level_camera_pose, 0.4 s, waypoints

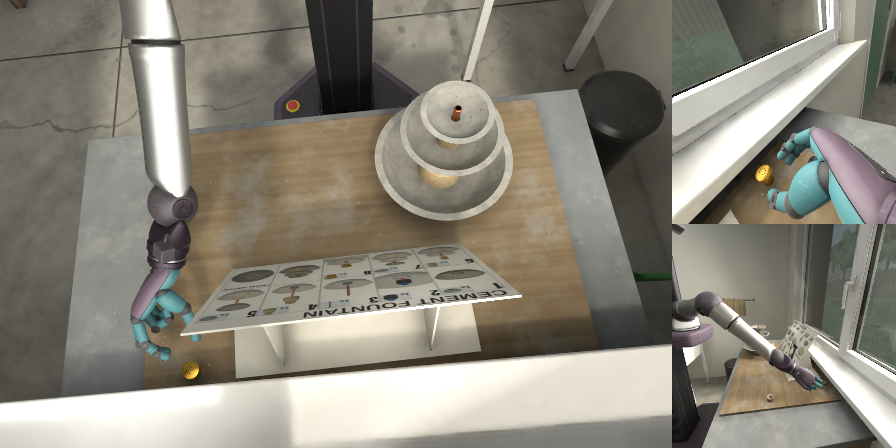R -313 809 89, 39 63 -67, -88 3 -48, 40, tips 15 19 124, 23 74 125, 7 74 125, -10 40 66, -21 39 60. Base. Camera 871, -6 94 34, 100 6 0
R422702272539563433412503452040t500500500i500500500m500500500r500500500l500500500 B500500500

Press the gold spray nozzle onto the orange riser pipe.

R425708264539563432412503453031t500505500i500495500m500495500r499500500
